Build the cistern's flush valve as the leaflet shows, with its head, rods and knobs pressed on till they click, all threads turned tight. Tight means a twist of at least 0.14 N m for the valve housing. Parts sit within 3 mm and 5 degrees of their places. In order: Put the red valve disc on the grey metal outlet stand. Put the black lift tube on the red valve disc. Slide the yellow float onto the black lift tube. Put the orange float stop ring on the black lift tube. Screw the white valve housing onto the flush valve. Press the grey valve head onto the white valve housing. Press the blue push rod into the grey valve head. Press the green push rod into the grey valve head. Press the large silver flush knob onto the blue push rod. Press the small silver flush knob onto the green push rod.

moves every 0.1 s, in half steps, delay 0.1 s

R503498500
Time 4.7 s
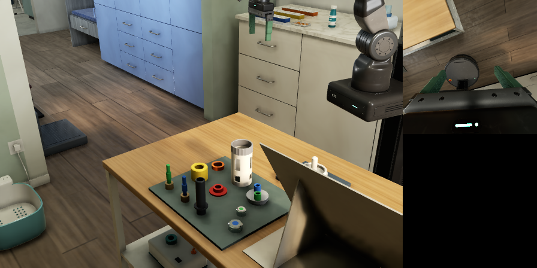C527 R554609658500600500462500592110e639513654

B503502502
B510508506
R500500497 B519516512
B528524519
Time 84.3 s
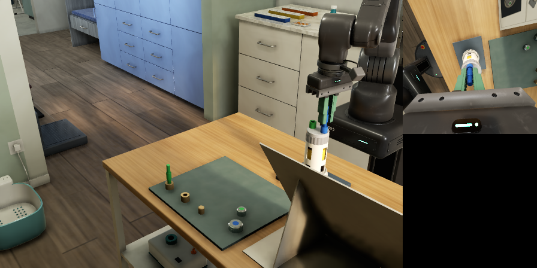C527 R577625501500600500412500452013e626515560

R501498502
R501496502
hold
hold
R501498502500500500515
R501500502
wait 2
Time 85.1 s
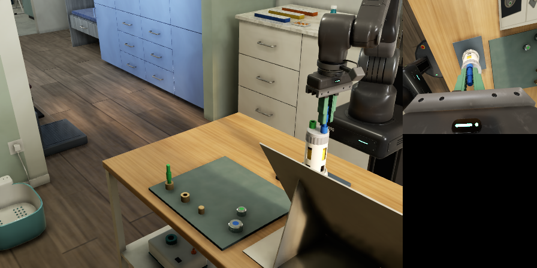C527 R577625501500600500412500452013e626515560

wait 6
R500498503
hold
hold
hold
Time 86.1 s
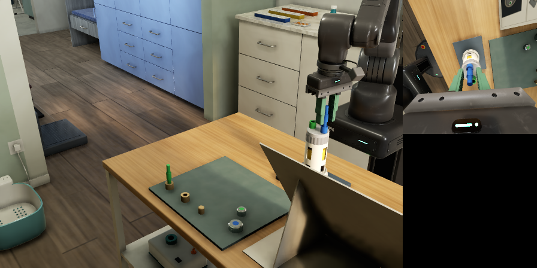C527 R577625501500600500412500452028e626515560

R501488502
R501474502
R501456502
R500442503
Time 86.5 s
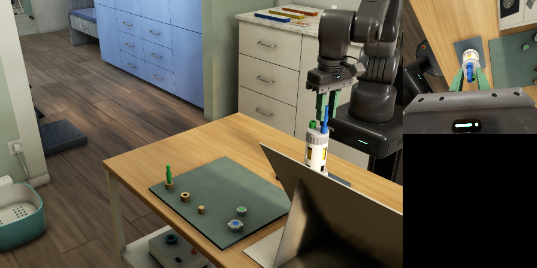C527 R577621501500600500412500452028e627514561

R497436502
R492436503
R476450501500504500500
R456466501500506500505
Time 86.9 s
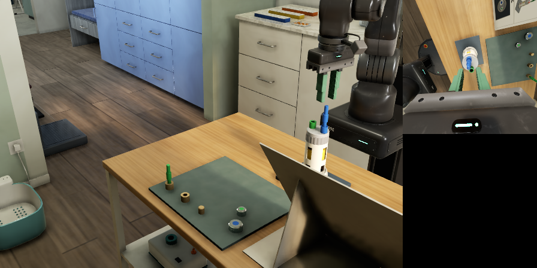C527 R575608501500600500412500452028e629513566

R431488502500508500500
R414504502500510500500
R397522502500510500500
R387534502500512500500
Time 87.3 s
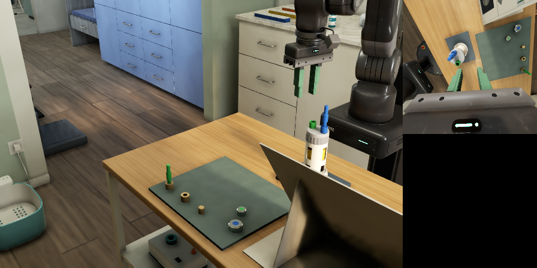C527 R560606501500600500409500458033e623515562

R382544503500514500500
R382550503500514500500
R382556503500514503500
R381560502500512503500
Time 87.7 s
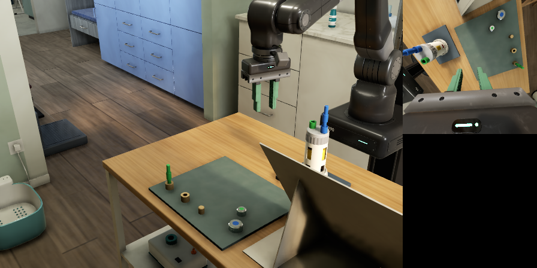C527 R534616501501600500405501467033e607523552

R381560502500512503500
R380560503498514501500
R381560504498514501500
R382560503500514503500
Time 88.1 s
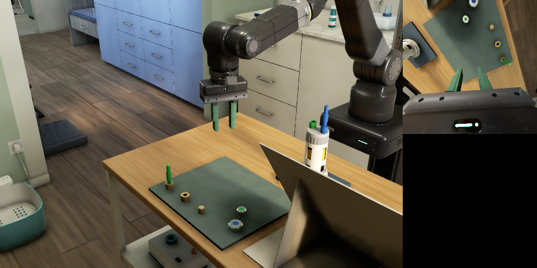C527 R508629501501600500403501477033e587537544

R387558500501514502500
R394556499500512500500
R408548501498510501500
R424538502500508503500
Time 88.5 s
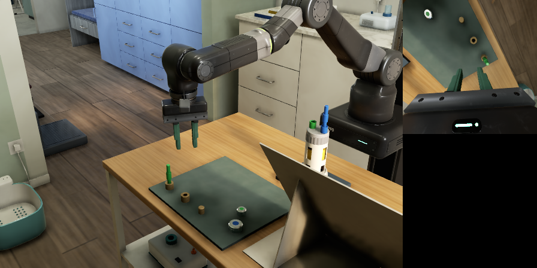C527 R484642501501600500401501486033e568559538

R447526500500506503500
R467518500
R486506501498502501500
hold
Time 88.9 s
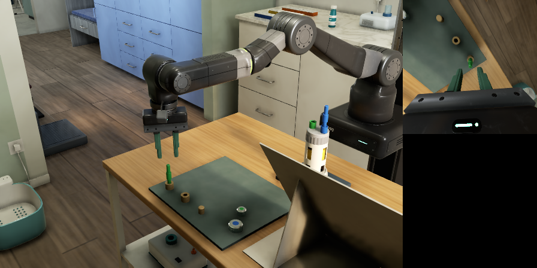C527 R474647501501600500401501489033e559575536

hold
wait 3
R503496498
hold
hold
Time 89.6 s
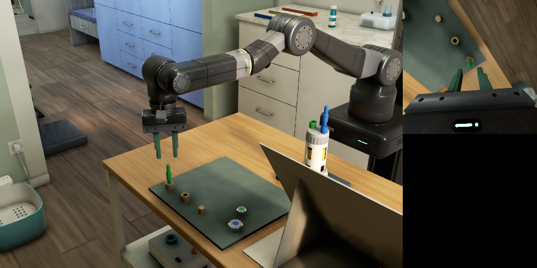C527 R474647501500600500401500490033e559576536

hold
R503504500
R503510500
R503522500
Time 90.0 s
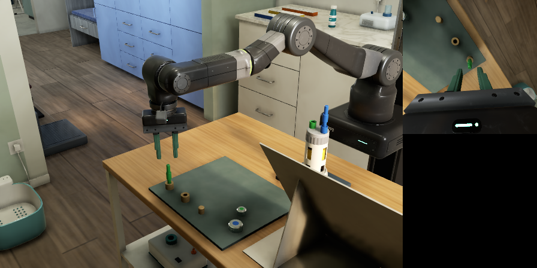C527 R474648500500600500401500490033e559576536

R502532503
R502544503
R501548502
R503548500
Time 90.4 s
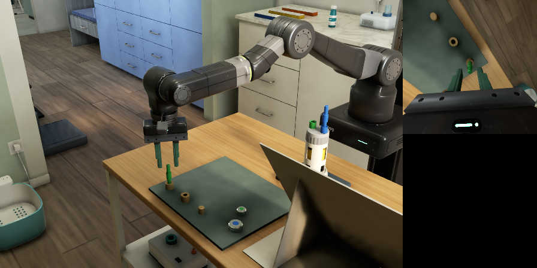C527 R474656501500600500401500490033e558578536

R503542500
R503532500
R503520500
hold
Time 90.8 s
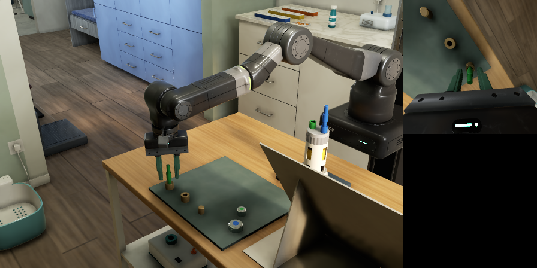C527 R474664500500600500401500490033e557582535

R501500502
hold
R501498502500500500474
R503498500
hold
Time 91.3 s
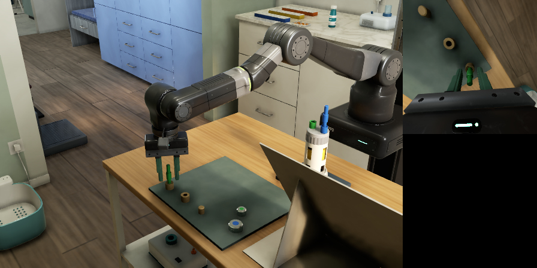C527 R474665501500600500401500490033e557582535

hold
hold
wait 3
R501492502
R501484502
